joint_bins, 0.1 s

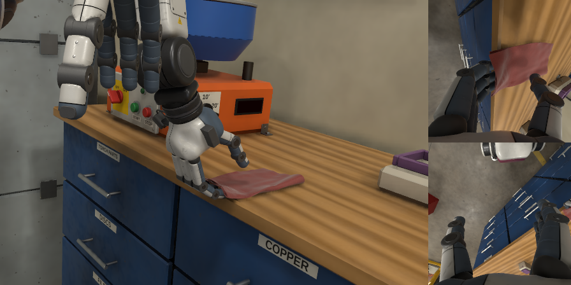R joints 160 23 45 116 -39 -65 -33, 419 -120 1120, 0 0 -100, 0 100 0, 126, tips 0 -75 145, 23 74 147, 0 74 147, -23 74 147. L joints 143 -3 17 124 -98 -35 -29, 505 224 917, 37 36 -86, 61 60 52, 57, tips 0 66 145, 23 -8 146, 0 -8 146, -23 -8 147. Torso joints 201. Camera 539 -496 1178, -6 97 -26, 99 9 10

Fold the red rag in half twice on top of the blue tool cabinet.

128 128 128 128 128 128 128 255 128 128 128 128 128 128 128 128 128 128 128 128 128 128 128 128 128 128 128 114 128 128 128 128 128 128 128 128 128 128 128 128 128
